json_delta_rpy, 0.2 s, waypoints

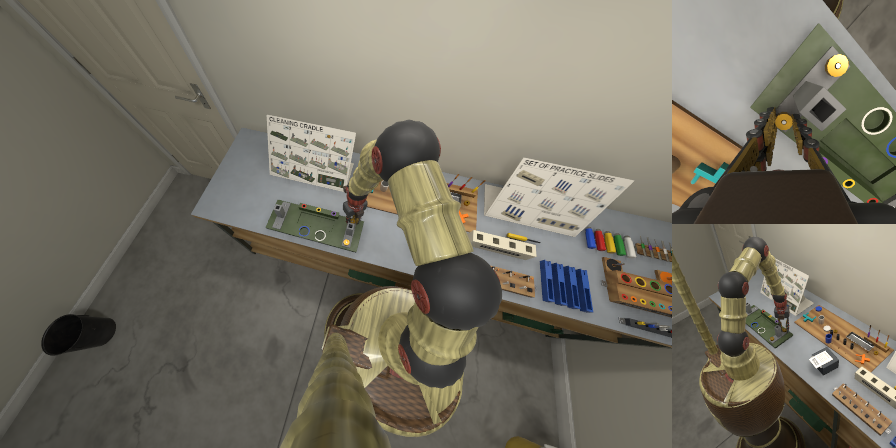R 463 270 48, 0 0 -100, -72 70 0, 25. Base. Camera 35 215 1015, 37 12 -92, 31 -95 0

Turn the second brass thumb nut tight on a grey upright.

{"arm": {"position": {"x": -1.1, "y": -0.5, "z": 0.7}, "rotation": {"roll": -0.1, "pitch": 0.1, "yaw": -1.0}, "grip": 0.24}, "base": {"forward": 0.0, "left": -0.1, "turn_left": 0.0}}
